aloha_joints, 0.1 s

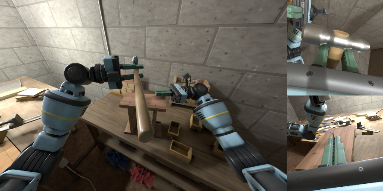R joints 75 22 -20 76 119 -78 117, 591 -107 1072, -3 100 3, 100 3 -1, 1. L joints 83 12 -24 96 94 -62 -119, 555 -19 1200, 12 -99 -1, 1 -1 100, 25. Torso joints 408. Base. Head -4 35. Camera 202 -6 1331, 82 -6 -57, -7 -100 0
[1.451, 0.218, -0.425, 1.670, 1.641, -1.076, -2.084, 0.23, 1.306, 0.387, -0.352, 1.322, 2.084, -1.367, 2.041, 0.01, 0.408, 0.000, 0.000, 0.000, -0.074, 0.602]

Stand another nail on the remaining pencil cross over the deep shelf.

[1.453, 0.217, -0.426, 1.667, 1.641, -1.075, -2.076, 0.00, 1.303, 0.384, -0.355, 1.323, 2.080, -1.364, 2.038, 0.00, 0.408, 0.000, 0.000, 0.000, -0.071, 0.602]
